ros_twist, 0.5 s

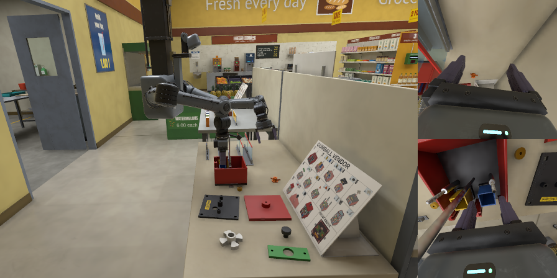R 438 -360 127, 0 0 -100, 21 -98 0, 52. L 683 -31 139, 26 -35 -90, 96 20 20, 94. Base. Camera 603 -1494 631, -19 93 -32, 98 19 -3

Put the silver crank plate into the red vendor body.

right_twist: {linear: {x: 0.000, y: 0.000, z: 0.000}, angular: {x: 0.00, y: 0.00, z: 0.00}}
right_gripper: {position: 0.052}
left_twist: {linear: {x: -0.018, y: 0.028, z: 0.008}, angular: {x: 0.36, y: -0.29, z: -0.89}}
left_gripper: {position: 0.094}
cmd_vel: {linear: {x: 0.000, y: 0.000}, angular: {z: 0.000}}
